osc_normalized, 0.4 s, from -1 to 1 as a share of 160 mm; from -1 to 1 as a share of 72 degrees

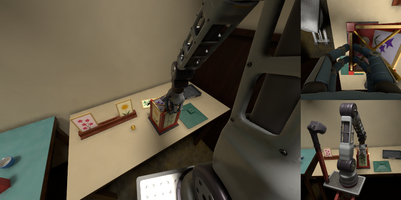R 646 -11 958, 1 2 -100, 94 34 2, 3, tips 18 -9 148, 18 11 148, -18 10 147, -18 -9 147. Base. Head -9 43. Camera 286 177 1402, 72 -12 -69, -16 -99 0

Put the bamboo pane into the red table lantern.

[0.000, 0.000, 0.000, 0.000, 0.000, 0.000, 0.84, 0.000, -0.038, -0.004, 0.000, 0.032, -0.004, 0.000, 0.038, -0.004, 0.000, -0.037, -0.004, 0.000, 0.000, 0.000, 0.000, 0.000]
